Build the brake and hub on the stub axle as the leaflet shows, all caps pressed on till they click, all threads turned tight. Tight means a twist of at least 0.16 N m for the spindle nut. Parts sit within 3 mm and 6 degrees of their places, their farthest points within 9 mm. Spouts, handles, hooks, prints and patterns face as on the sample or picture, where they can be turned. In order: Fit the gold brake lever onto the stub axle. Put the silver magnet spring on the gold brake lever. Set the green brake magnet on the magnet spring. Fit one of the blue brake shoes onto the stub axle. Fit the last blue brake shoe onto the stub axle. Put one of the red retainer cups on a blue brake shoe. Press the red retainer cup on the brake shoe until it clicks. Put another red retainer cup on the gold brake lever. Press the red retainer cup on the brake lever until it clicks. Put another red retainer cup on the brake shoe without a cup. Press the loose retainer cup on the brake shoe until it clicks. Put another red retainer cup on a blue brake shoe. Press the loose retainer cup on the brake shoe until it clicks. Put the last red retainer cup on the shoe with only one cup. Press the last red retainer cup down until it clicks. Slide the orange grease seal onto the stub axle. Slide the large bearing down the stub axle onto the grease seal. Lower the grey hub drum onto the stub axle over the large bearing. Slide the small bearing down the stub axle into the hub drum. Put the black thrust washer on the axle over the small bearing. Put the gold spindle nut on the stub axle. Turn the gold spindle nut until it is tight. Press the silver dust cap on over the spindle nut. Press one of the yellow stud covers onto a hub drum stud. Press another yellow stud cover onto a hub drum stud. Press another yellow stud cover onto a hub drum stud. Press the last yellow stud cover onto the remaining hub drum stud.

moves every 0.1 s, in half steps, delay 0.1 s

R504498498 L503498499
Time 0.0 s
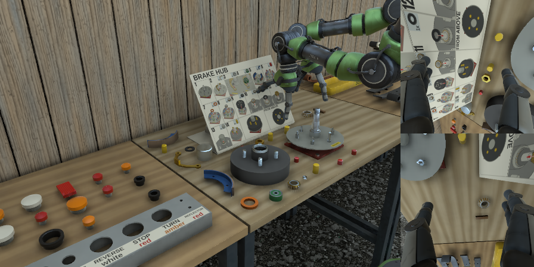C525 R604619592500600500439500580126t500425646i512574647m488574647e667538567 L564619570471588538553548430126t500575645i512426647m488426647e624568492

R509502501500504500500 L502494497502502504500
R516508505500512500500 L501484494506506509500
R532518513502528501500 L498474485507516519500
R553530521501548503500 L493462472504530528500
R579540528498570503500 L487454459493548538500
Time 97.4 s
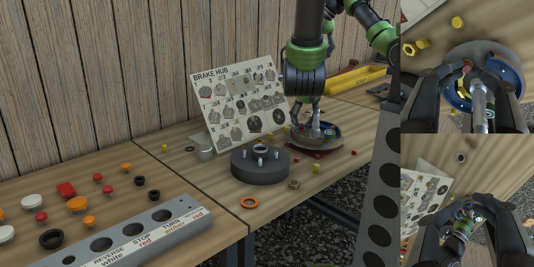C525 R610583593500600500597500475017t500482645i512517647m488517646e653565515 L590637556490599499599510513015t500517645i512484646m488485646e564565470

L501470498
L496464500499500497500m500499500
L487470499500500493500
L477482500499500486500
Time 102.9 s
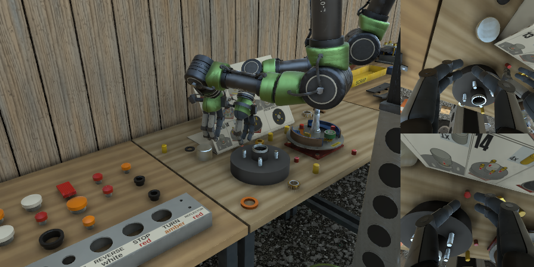C525 R534641540500600500554500584025t500478645i512520647m488520646e624562534 L507623512500600499549501587015t500517646i512484646m488484646e573565453

hold
hold
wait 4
R502514501
R502528501
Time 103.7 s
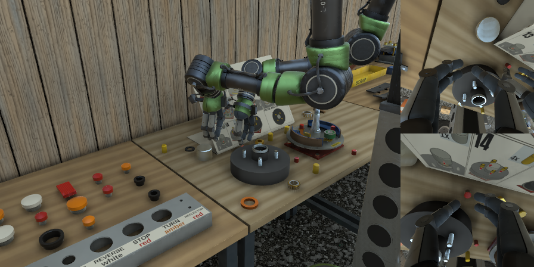C525 R534641540500600500554500584025t500478645i512520647m488520646e624562534 L507623512500600499549501587015t500517646i512484646m488484646e573565453

R502540501
R503542499
R503532499
hold
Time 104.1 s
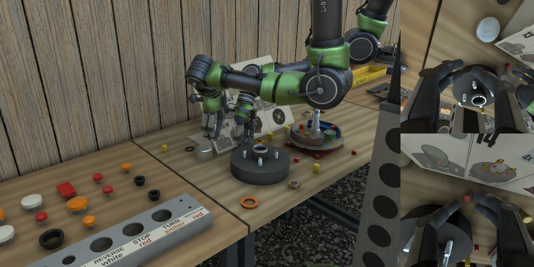C525 R534647540500600500554500584025t500478645i512520647m488520646e622561535 L507623512500600499549501587015t500517646i512484646m488484646e573565453

hold
Rt500504500i500496500m500497500
Ri500495500m500496500
Rt500504500i500495500
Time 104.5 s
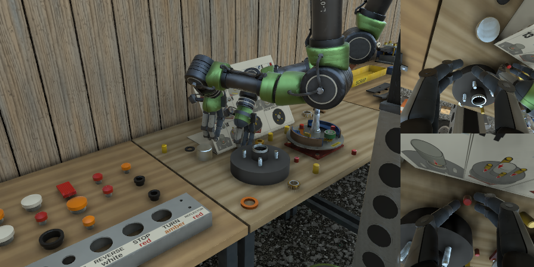C525 R534649540500600500554500584024t500479645i512520647m488520646e621561535 L507623512500600499549501587015t500517646i512484646m488484646e573565453

Rt500504500i500495500m500496500
Rt500504500i500495500m500496500
Rt500504500i500495500m500496500
Rt500505500i500495500m500496500
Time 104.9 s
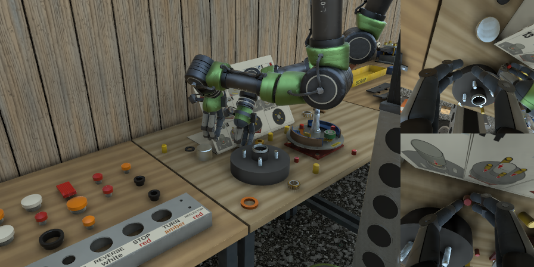C525 R534649540500600500554500584013t500484645i512514647m488515646e621561535 L507623512500600499549501587015t500517646i512484646m488484646e573565453

R503500499t500499500i500500499m500496500
Ri500500499m500496500
Rm500496500
Rm500496500
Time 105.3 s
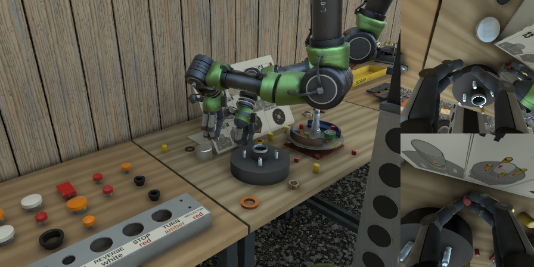C525 R534649540500600500554500584010t500484646i512513647m488511646e621561535 L507623512500600499549501587015t500517646i512484646m488484646e573565453

Rm500496500
Rm500496500
Rt500504499i500497499m500499499
Rt500507497i500495498m500497498
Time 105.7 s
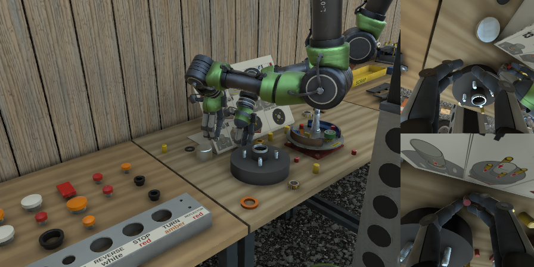C525 R534649540500600500554500584008t500484646i512513647m488506646e621561535 L507623512500600499549501587015t500517646i512484646m488484646e573565453

Rt500509497i500493498m500496498
hold
Rt500506498i500492497
Ri500491496
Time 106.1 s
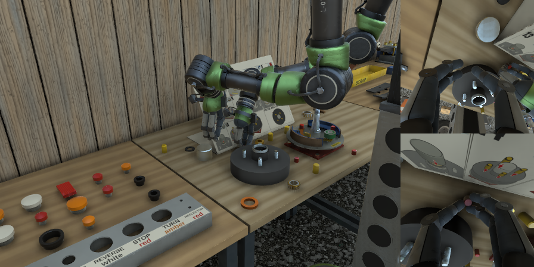C525 R534649540500600500554500584004t500488644i512513647m488504645e621561535 L507623512500600499549501587015t500517646i512484646m488484646e573565453

Ri500490496
hold
hold
R503484499
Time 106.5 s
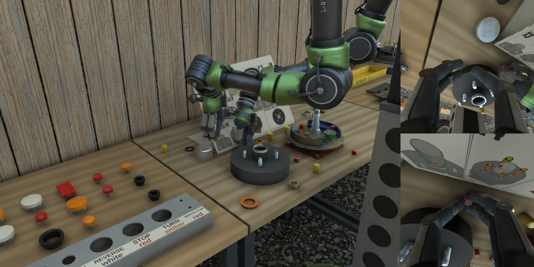C525 R534649540500600500554500584003t500488644i512512646m488504645e621561535 L507623512500600499549501587015t500517646i512484646m488484646e573565453

R507468500
R531446500502496501500
R559432499502492501500
R590426499504488500500
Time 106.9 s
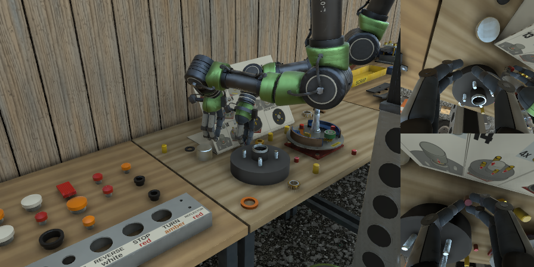C525 R535644540500600500554500584003t500488644i512512646m488504645e624562534 L507623512500600499549501587015t500517646i512484646m488484646e573565453

R610426500504484500500 L503498499
R624432501507482500500
R630438502507480500500
R633446502507480500500
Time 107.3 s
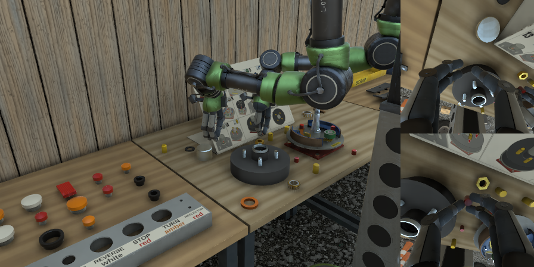C525 R554632541499600504545497589003t500488644i512512646m488504645e645566529 L508623512500600499549501587015t500517646i512484646m488484646e573565453

R635456501506480499500
R635474501506480499500
R628494501506482499500
R600514501506486499500
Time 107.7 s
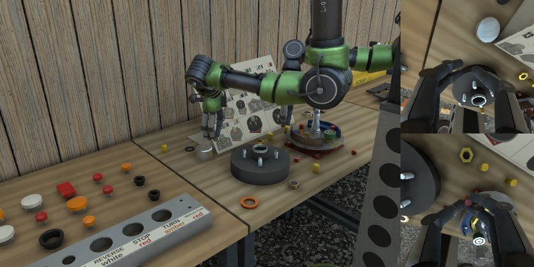C525 R572627542498600506537495593003t500488644i512512646m488504645e658565524 L507623512500600499549501587015t500517646i512484646m488484646e573565453

R566528500504490498500
R533526499
hold
hold
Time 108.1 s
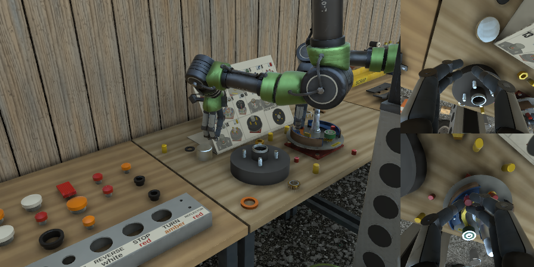C525 R583630542498600508531493595003t500488644i512512646m488504645e667563520 L508623512500600499549501587015t500517646i512484646m488484646e573565453

hold
hold
hold
R501502498499500502500
R500504496
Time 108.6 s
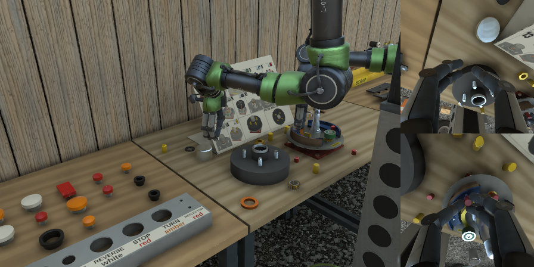C525 R583631542498600508531493595003t500488644i512512646m488504645e667563520 L507623512500600499549501587015t500517646i512484646m488484646e573565453

R500514496
R499520497
R501522498
R500518500i500489496m500499500
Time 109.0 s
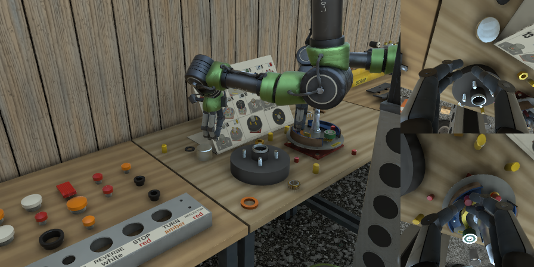C525 R582633542498600507531494595003t500488644i512512646m488504645e667563520 L507623512500600499549501587015t500517646i512484646m488484646e573565453

hold
hold
R501502498
hold
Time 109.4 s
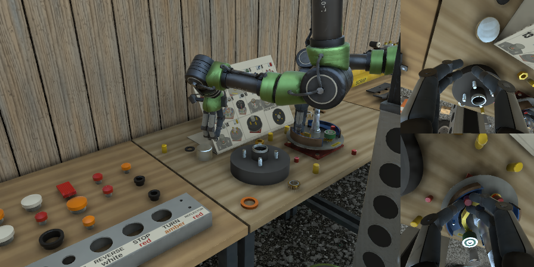C525 R583635542498600507531494595003t500488644i512512646m488504645e667564520 L508623512500600499549501587015t500517646i512484646m488484646e573565453

hold
hold
Rt500504499i500492497
Rt500501500i500497499m500499500
Rt500499500i500501500m500501500
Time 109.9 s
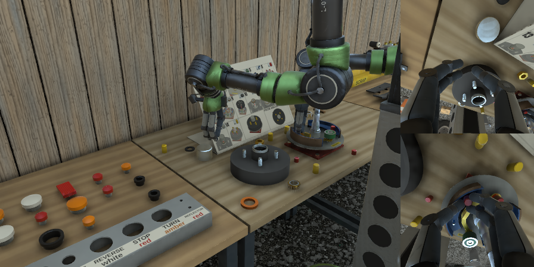C525 R583635542498600507531494595003t500487645i512512647m488504645e667564520 L508623512500600499549501587015t500517646i512484646m488484646e573565453

Rt500498500i500502500m500502500
Rt500496500i500503500m500504500
hold
hold
